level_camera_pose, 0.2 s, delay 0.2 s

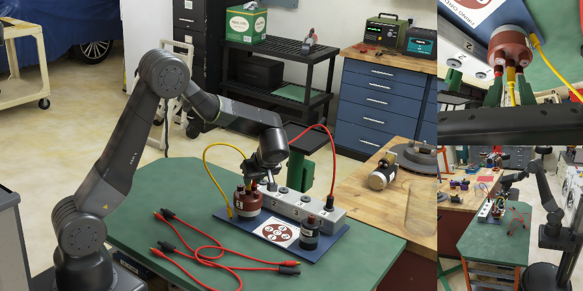R 123 745 1303, -19 81 56, -94 1 -33, 25. Base. Camera 904, 1 43 90, 100 -2 0
R531686576481581556406501467025 B500500500

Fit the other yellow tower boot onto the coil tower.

R538675570502587549401508491025
